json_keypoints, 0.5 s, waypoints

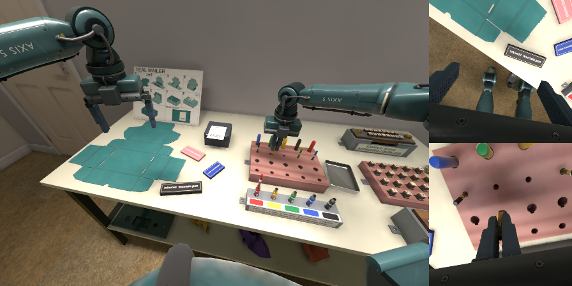R 518 -327 115, 1 0 -100, -39 -92 0, 6. L 506 139 281, 0 0 -100, 0 -100 0, 110. Base. Camera 113 -16 514, 76 -14 -64, -19 -98 0
{"right": {"points": [517.8, -326.8, 235.4, 523.5, -315.4, 115.3, 513.4, -339.3, 115.4]}, "left": {"points": [506.0, 139.2, 400.8, 506.1, 74.2, 280.8, 506.0, 204.2, 280.8]}, "base": [0.0, 0.0, 0.000]}

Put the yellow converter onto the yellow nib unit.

{"right": {"points": [415.9, -284.5, 255.9, 420.0, -275.6, 135.8, 412.2, -294.0, 135.9]}, "left": {"points": [505.9, 139.1, 400.8, 506.0, 74.1, 280.8, 506.0, 204.1, 280.8]}, "base": [-0.1, -0.1, 0.000]}
